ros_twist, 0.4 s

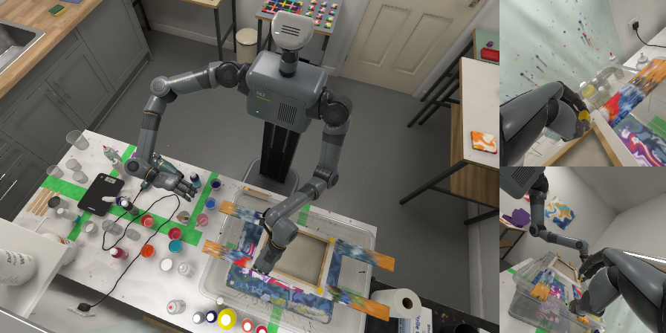R 539 -202 366, 0 63 -77, 1 77 63, 55, tips 17 11 124, 27 82 125, 6 83 125, -16 82 121. L 660 169 271, 6 -8 -99, -99 10 -7, 0, tips 16 -37 122, 25 -60 125, 6 -46 122, -14 -43 57. Base. Camera 804 178 1365, -42 -18 -89, -41 91 1

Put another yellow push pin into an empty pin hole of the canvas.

right_twist: {linear: {x: 0.000, y: 0.000, z: 0.000}, angular: {x: 0.00, y: 0.00, z: 0.00}}
right_gripper: {position: 0.055}
right_thumb: {thumb_x: 0.000, thumb_y: 0.000, thumb_z: 0.000}
right_index: {index_x: 0.000, index_y: 0.000, index_z: 0.000}
right_middle: {middle_x: 0.000, middle_y: 0.000, middle_z: 0.000}
right_ring: {ring_x: 0.000, ring_y: 0.000, ring_z: 0.000}
left_twist: {linear: {x: 0.006, y: -0.019, z: -0.024}, angular: {x: 0.00, y: 0.00, z: 0.00}}
left_gripper: {position: 0.000}
left_thumb: {thumb_x: 0.000, thumb_y: 0.000, thumb_z: 0.000}
left_index: {index_x: 0.000, index_y: 0.000, index_z: 0.000}
left_middle: {middle_x: 0.000, middle_y: 0.000, middle_z: 0.000}
left_ring: {ring_x: 0.000, ring_y: 0.000, ring_z: 0.000}
cmd_vel: {linear: {x: 0.000, y: 0.000}, angular: {z: 0.000}}
